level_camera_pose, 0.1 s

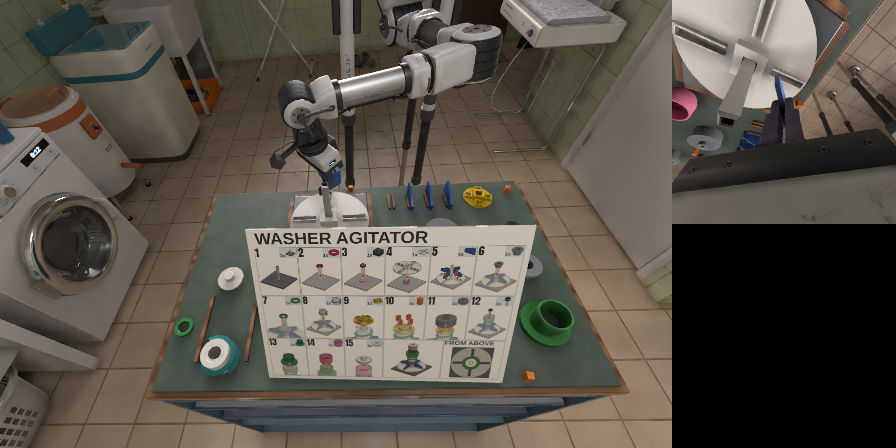R -51 508 539, 17 98 13, -63 0 77, 5. Base. Camera 627, -5 78 62, 100 7 0
R487627385517598513437500577005 B500500500

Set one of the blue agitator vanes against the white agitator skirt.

R477628382519598509460500592000
